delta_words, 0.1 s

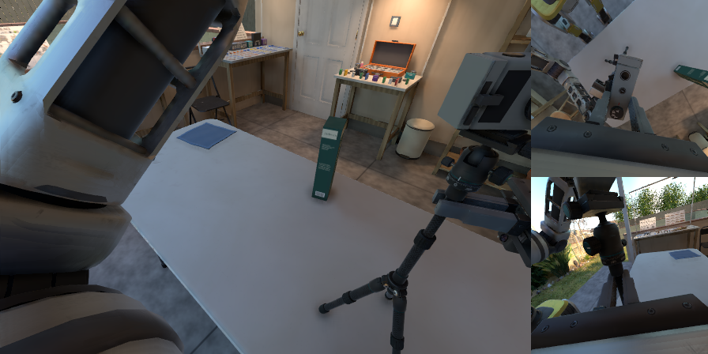R 238 213 219, -93 4 38, 38 0 93, 12. L 254 35 218, 0 100 0, 4 0 100, 34. Base. Camera 623, 0 61 79, 100 0 0

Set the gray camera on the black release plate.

R right 1 tipaway 0 close 2 L left 2 down 1 near 5 cw 26 tipleft 1 close 5 B500500500
